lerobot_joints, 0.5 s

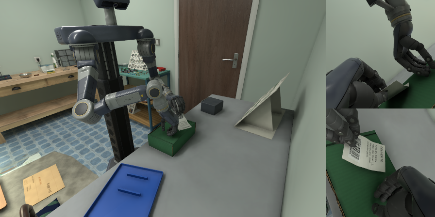R joints 33 50 -71 87 51 -84 9, 473 -89 867, -34 -10 -94, 76 56 -33, 9, tips 15 34 125, 21 59 126, 4 58 125, -13 60 122, -27 62 109. L joints -71 -25 36 109 -49 -11 64, 456 38 901, 64 -33 -69, -62 31 -72, 0, tips 15 -41 124, 21 -52 125, 4 -52 126, -12 -49 121, -27 -49 109. Torso joints 598. Base. Camera 884 -583 1305, -58 68 -44, 77 63 -5
{"right_j1.pos": 33.2, "right_j2.pos": 49.6, "right_j3.pos": -70.8, "right_j4.pos": 87.2, "right_j5.pos": 51.2, "right_j6.pos": -84.3, "right_j7.pos": 9.3, "right_grip.pos": 10, "right_thumb_x.pos": 15.1, "right_thumb_y.pos": 34.3, "right_thumb_z.pos": 124.6, "right_index_x.pos": 21.2, "right_index_y.pos": 58.9, "right_index_z.pos": 125.9, "right_middle_x.pos": 4.3, "right_middle_y.pos": 58.4, "right_middle_z.pos": 125.3, "right_ring_x.pos": -12.5, "right_ring_y.pos": 60.0, "right_ring_z.pos": 121.6, "right_little_x.pos": -27.1, "right_little_y.pos": 61.6, "right_little_z.pos": 108.8, "left_j1.pos": -70.7, "left_j2.pos": -25.0, "left_j3.pos": 35.8, "left_j4.pos": 108.9, "left_j5.pos": -49.3, "left_j6.pos": -11.3, "left_j7.pos": 64.5, "left_grip.pos": 0, "left_thumb_x.pos": 14.9, "left_thumb_y.pos": -40.9, "left_thumb_z.pos": 124.2, "left_index_x.pos": 21.4, "left_index_y.pos": -51.8, "left_index_z.pos": 124.9, "left_middle_x.pos": 3.8, "left_middle_y.pos": -51.6, "left_middle_z.pos": 125.9, "left_ring_x.pos": -12.5, "left_ring_y.pos": -49.2, "left_ring_z.pos": 120.9, "left_little_x.pos": -27.3, "left_little_y.pos": -49.0, "left_little_z.pos": 109.1, "t1.pos": 597.9, "forward.pos": 0.0, "left.pos": 0.0, "turn_left.pos": 0.0}

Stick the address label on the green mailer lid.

{"right_j1.pos": 33.2, "right_j2.pos": 49.4, "right_j3.pos": -71.1, "right_j4.pos": 86.5, "right_j5.pos": 51.2, "right_j6.pos": -84.1, "right_j7.pos": 8.9, "right_grip.pos": 16, "right_thumb_x.pos": 14.9, "right_thumb_y.pos": 34.2, "right_thumb_z.pos": 124.6, "right_index_x.pos": 21.4, "right_index_y.pos": 61.4, "right_index_z.pos": 126.6, "right_middle_x.pos": 3.7, "right_middle_y.pos": 68.2, "right_middle_z.pos": 128.7, "right_ring_x.pos": -12.7, "right_ring_y.pos": 59.9, "right_ring_z.pos": 122.1, "right_little_x.pos": -27.1, "right_little_y.pos": 61.6, "right_little_z.pos": 108.8, "left_j1.pos": -74.9, "left_j2.pos": -25.9, "left_j3.pos": 38.6, "left_j4.pos": 109.5, "left_j5.pos": -49.3, "left_j6.pos": -13.2, "left_j7.pos": 66.0, "left_grip.pos": 0, "left_thumb_x.pos": 16.8, "left_thumb_y.pos": -53.5, "left_thumb_z.pos": 118.5, "left_index_x.pos": 20.4, "left_index_y.pos": -46.0, "left_index_z.pos": 122.6, "left_middle_x.pos": 4.3, "left_middle_y.pos": -46.2, "left_middle_z.pos": 123.5, "left_ring_x.pos": -12.1, "left_ring_y.pos": -49.0, "left_ring_z.pos": 120.9, "left_little_x.pos": -27.2, "left_little_y.pos": -49.4, "left_little_z.pos": 108.7, "t1.pos": 597.9, "forward.pos": 0.0, "left.pos": 0.0, "turn_left.pos": 0.0}
